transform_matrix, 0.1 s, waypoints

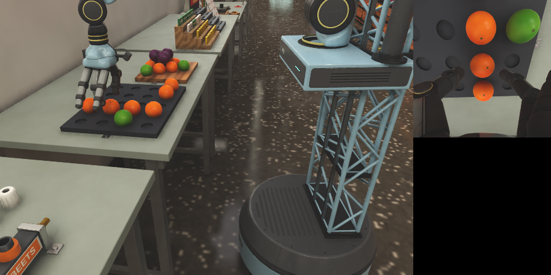R 790 63 906, 0 0 -100, 25 97 0, 67, tips 0 -46 176, 30 125 157, 0 45 178, -30 125 157. Camera 448 1068 1318, 1 -86 -51, -100 0 -2
matrix: -0.967 0.255 0.001 0.790 0.255 0.967 0.001 0.063 -0.001 0.001 -1.000 0.906; gripper: 0.067; thumb: 0.000 -0.046 0.176; index: 0.030 0.125 0.157; middle: 0.000 0.045 0.178; ring: -0.030 0.125 0.157

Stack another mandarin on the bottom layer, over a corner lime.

matrix: -0.964 0.266 0.001 0.790 0.266 0.964 -0.004 0.063 -0.002 -0.003 -1.000 0.888; gripper: 0.061; thumb: 0.000 -0.042 0.176; index: 0.030 0.124 0.158; middle: 0.000 0.041 0.178; ring: -0.030 0.124 0.157
